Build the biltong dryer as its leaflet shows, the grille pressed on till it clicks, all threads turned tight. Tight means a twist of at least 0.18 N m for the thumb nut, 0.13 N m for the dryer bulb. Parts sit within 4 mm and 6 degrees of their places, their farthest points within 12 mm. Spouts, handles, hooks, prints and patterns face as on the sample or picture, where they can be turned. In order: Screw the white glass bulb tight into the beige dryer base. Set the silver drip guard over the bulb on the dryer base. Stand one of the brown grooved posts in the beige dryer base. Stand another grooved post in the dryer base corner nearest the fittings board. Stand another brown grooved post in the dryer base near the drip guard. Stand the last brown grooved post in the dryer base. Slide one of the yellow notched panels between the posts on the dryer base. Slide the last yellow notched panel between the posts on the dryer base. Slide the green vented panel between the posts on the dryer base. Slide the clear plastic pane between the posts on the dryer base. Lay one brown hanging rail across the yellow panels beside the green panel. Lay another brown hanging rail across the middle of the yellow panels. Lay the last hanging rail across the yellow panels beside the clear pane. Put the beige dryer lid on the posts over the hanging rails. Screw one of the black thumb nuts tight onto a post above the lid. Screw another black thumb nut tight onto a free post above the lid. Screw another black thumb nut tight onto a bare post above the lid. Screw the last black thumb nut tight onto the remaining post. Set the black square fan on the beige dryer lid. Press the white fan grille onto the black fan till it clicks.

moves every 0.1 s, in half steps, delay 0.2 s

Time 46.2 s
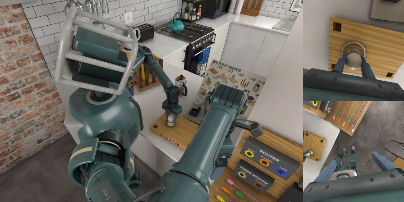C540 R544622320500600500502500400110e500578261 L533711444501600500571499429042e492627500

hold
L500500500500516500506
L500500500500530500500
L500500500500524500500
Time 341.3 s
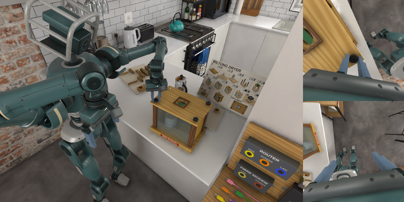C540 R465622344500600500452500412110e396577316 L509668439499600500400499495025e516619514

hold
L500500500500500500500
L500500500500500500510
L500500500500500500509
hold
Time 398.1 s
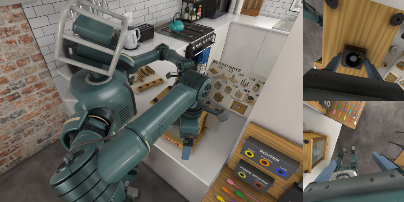C540 R529622335500600500489500401110e476576282 L544666435500600500561500579072e520626505

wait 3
L503472505500500500497
Re500502500 L511450516e495466507
L532458546500498500500e478464522
L553484577e463482536
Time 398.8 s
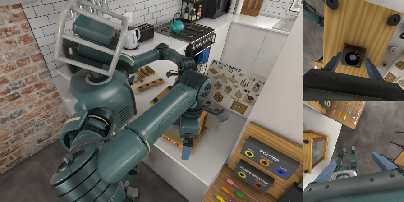C540 R529622335500600500489500401110e476576282 L545661437500600500561500579071e520623505

L565502593498498502500
L568510598500498500500
L566518595500496500500
L565528591
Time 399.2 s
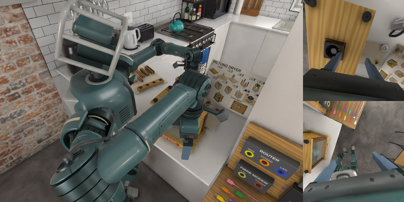C540 R529622335500600500489500401110e476576282 L558659454499600499560501580071e513622512

L560546584500498498500
L553562577502498498500
L547580565
L542590558500498498500
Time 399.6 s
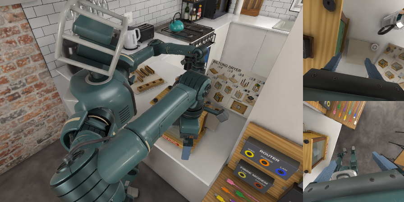C540 R529622335500600500489500401110e476576282 L570668472499600500558501581071e509625515

L539596554500498498500
L539596554
L539596552500498498500
L539596552
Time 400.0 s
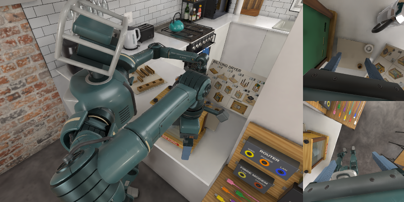C540 R529622335500600500489500401110e476576282 L579688485499600500557501582071e510631514

L537596551500498500500
L537594551
L534586547500498498500
L530572538
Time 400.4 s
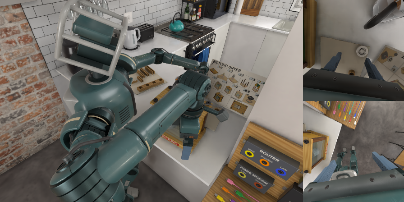C540 R529622335500600500489500401110e476576282 L585705495499600499556501583071e513636511

L519542520
hold
L500500498
hold
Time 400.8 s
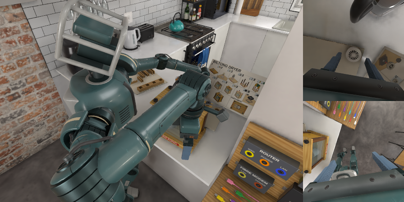C540 R529622335500600500489500401110e476576282 L590717501500600499556501583071e518642505

L500506500
L502530500
L502550498
L500540500
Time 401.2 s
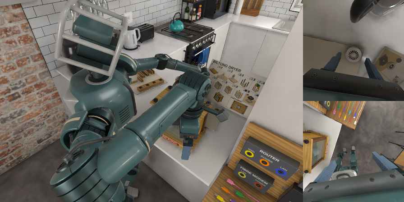C540 R529622335500600500489500401110e476576282 L590719501500600500556500583071e518643504

L500514500502500500500
L500500500
L500498498500500500460
L500500500500500500460
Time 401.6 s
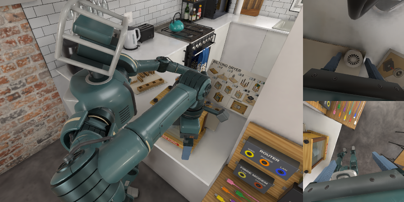C540 R529622335500600500489500401110e476576282 L590725501500600500556500583071e519645502

L500500500500500500460
L500500500500500500460
L500500500500500500490
L500500500500500500490
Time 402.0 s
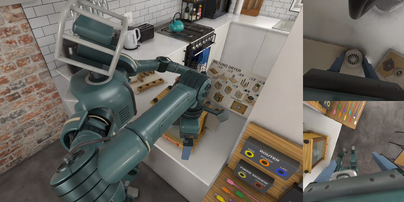C540 R529622335500600500489500401110e476576282 L590725501500600500556500583053e519645502

L500500500500500500490
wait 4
L487462481
L474426463
L466406453
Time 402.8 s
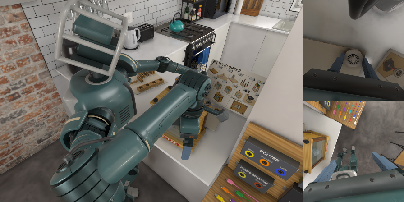C540 R529622335500600500489500401110e476576282 L590722500500600500556500583053e518644504

L462406451
L463404449498498502500
L461406446
L461404446
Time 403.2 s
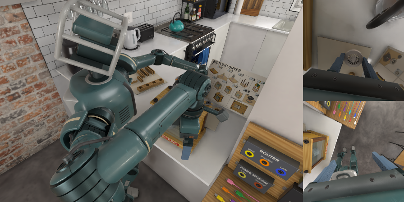C540 R529622335500600500489500401110e476576282 L582702490500600500555499583053e511636512

L461404446
L461406446500498502500
L463406447
L461406446e504466501
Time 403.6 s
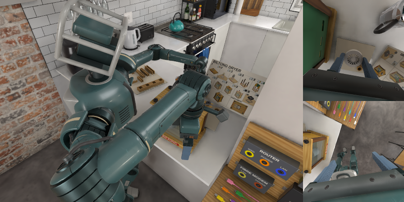C540 R529622335500600500489500401110e476576282 L574683479500600500554500584053e508630515

L460410442e509466496
L451426432500498500500e511476494
L445444421e516486489
L440460416
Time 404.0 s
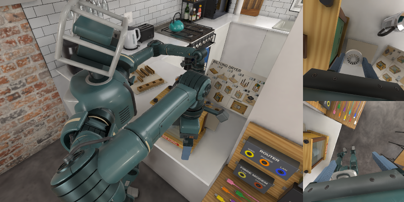C540 R529622335500600500489500401110e476576282 L566664466500600500554500584053e509624515

L437468411500498502500
L437476409500496502500
L439484410
L447498421
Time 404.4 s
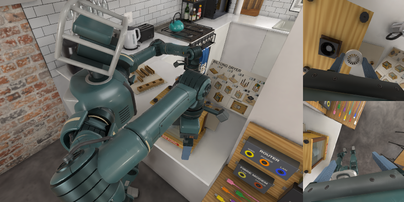C540 R529622335500600500489500401110e476576282 L553657448500600500552500585053e515622510

L460508442
L477510467
L494504489500502500500
hold
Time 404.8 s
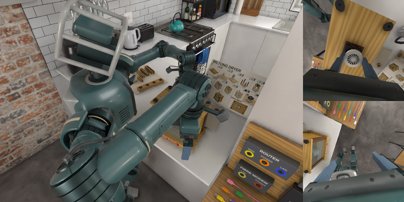C540 R529622335500600500489500401110e476576282 L544657435500600500552500586053e521622504

hold
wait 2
L500510500
L500518500
L500520500
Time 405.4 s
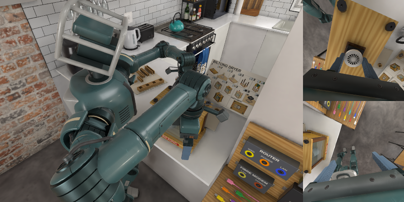C540 R529622335500600500489500401110e476576282 L544658435500600500553500585053e521622504

L500516500
L500510500
hold
L500502500
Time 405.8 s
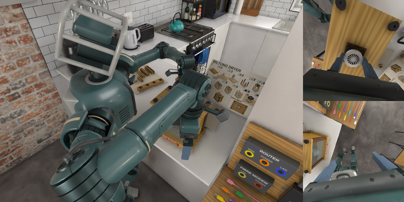C540 R529622335500600500489500401110e476576282 L544661435500600500553500585053e521624505

hold
L500504500
L500510500
L500518500
L500526500
L500534500
L500542500500500502500
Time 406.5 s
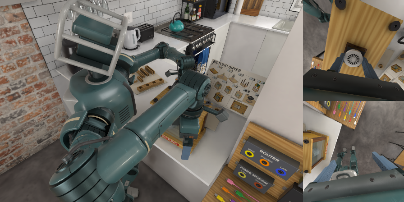C540 R529622335500600500489500401110e476576282 L544661435501600500552500585053e520624505

L500548502
hold
hold
hold
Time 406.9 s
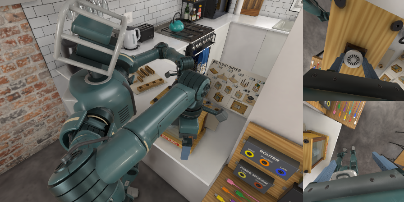C540 R528622335500600500489500401110e476576282 L544663435502600499552500586053e520625505

L498528500
L498516500
L498502500
L498492500e502490498
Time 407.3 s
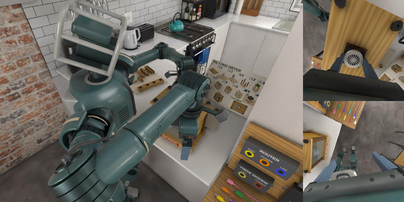C540 R529622335500600500489500401110e476576282 L544663435501600499552500585052e520625505

L498490500e502490498
Le498490500
hold
hold
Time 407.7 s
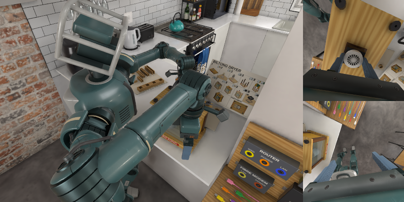C540 R529622335500600500489500401110e476576282 L544662435500600500552500585052e520623505

L498504500
L498508500
L498508500
hold
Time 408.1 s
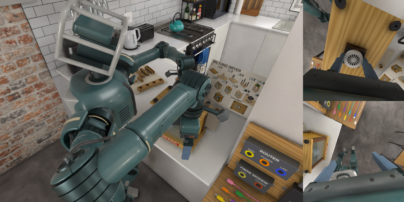C540 R529622335500600500489500401110e476576282 L544662435501600500552500585052e520623505

hold
L500502500500500502511
hold
hold
hold
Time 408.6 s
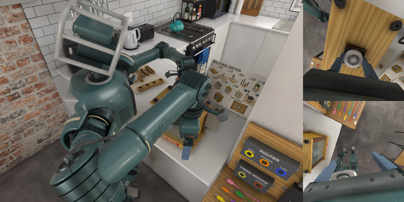C540 R529622335500600500489500401110e476576282 L544663435500600500552500585057e520623505

L500498500
L500482500
L500468500
L500476500
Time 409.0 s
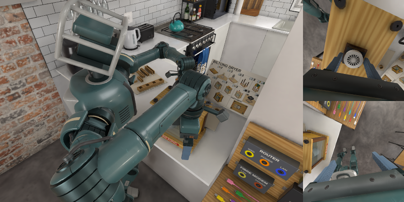C540 R529622335500600500489500401110e476576282 L544663435500600500552500585063e520623505

hold
L500500500
L500500500500500500467
hold
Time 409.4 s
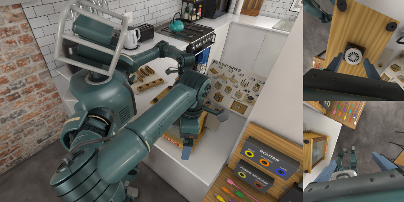C540 R529622335500600500489500401110e476576282 L544659435500600500552500585063e521622505

hold
hold
hold
hold
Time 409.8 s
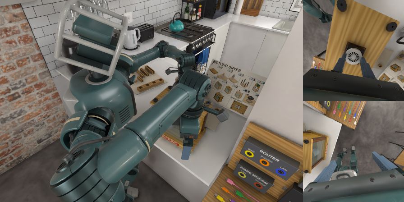C540 R529622335500600500489500401110e476576282 L544658435500600500552500585033e521622505

L500502500
L500510500
L500518500
L500524500
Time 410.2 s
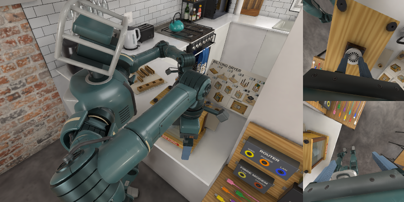C540 R529622335500600500489500401110e476576282 L544659435500600500552500585030e521622505

L500528500
L500538500
L500546500
L500548500
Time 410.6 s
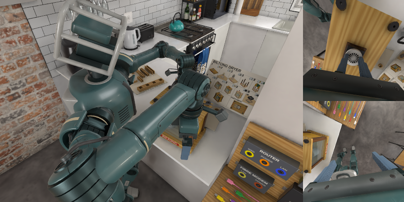C540 R528622335500600500489500401110e476576282 L544660435501600499552500585030e520623505

L506502501500500500500
hold
hold
hold
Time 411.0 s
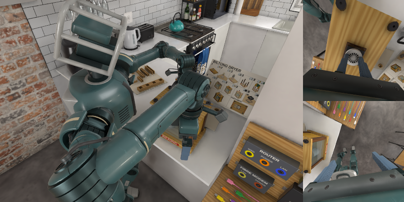C540 R529622335500600500489500401110e476576282 L545660435501600499552500585030e520623505

L498504500500500500500
L500502500
L498488502500500500540
L495458507500500500540e495470503
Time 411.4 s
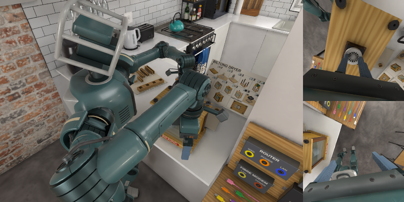C540 R529622335500600500489500401110e476576282 L545660435501600499552500585030e520623505

L490426512500500500540e488444508
L484408520500500500540e480428511
L481402527500500500540e471430515
L481400529500500500540e467432514
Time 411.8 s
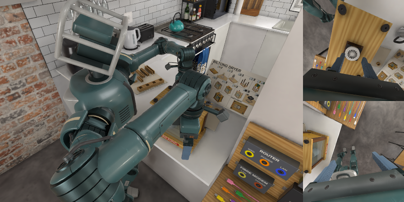C540 R529622335500600500489500401110e476576282 L543647438501600499552500585060e518613506

L481408527500500500540e466436510
L482420523500500500532e466440506
L487440516e473454503
L493470507
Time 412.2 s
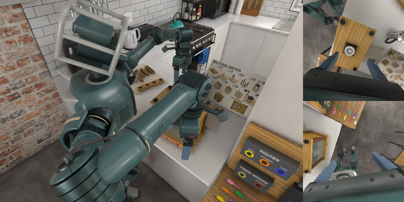C540 R529622335500600500489500401110e476576282 L539630443501600499552500585091e513603508

hold
L502502500
hold
hold
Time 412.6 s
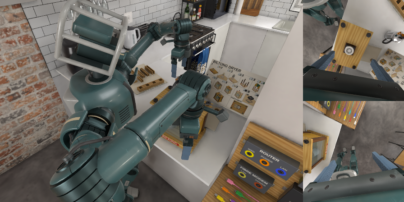C540 R529622335500600500489500401110e476576282 L538624444501600499552500585110e509597509

hold
hold
hold
hold
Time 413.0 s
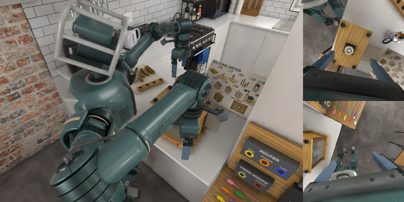C540 R529622335500600500489500401110e476576282 L538624444501600499552500585110e509597509

hold
hold
hold
hold
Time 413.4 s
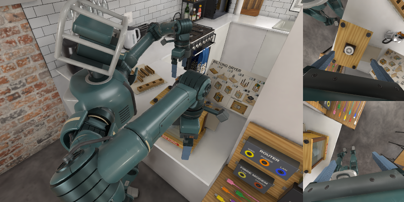C540 R529622335500600500489500401110e476576282 L538624444501600499552500585110e509597509

done
